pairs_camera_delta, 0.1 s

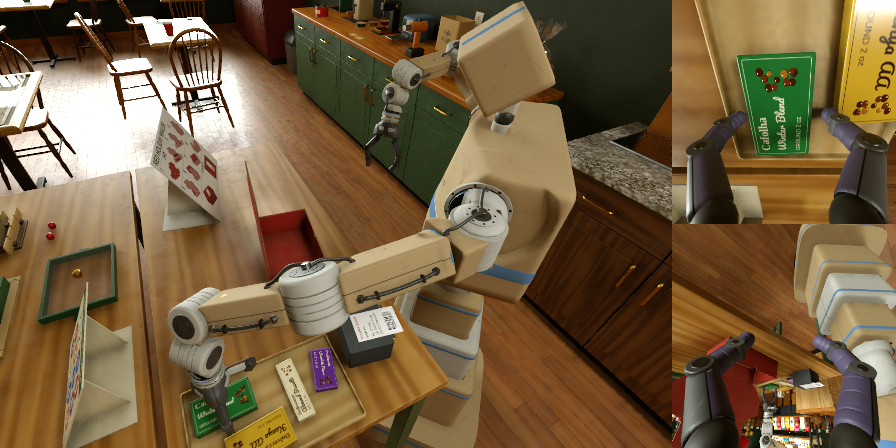R 154 -206 1224, -18 94 30, 92 27 -27, 66, tips 0 -42 146, 0 41 146. L -243 389 751, -3 74 67, 47 60 -65, 87, tips 0 52 146, 0 -52 147. Base. Camera 825, 2 -75 -66

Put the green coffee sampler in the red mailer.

R: position x=+0 y=+0 z=+0 rotation rx=-0.1 ry=+0.0 rz=+0.0 thumb thumb_x=+0 thumb_y=+0 thumb_z=+0 index index_x=+0 index_y=+0 index_z=+0 | L: position x=-2 y=+0 z=+7 rotation rx=-0.3 ry=+0.3 rz=-0.4 thumb thumb_x=+0 thumb_y=+0 thumb_z=+0 | base forward=+0 left=+0 turn_left=+0.0
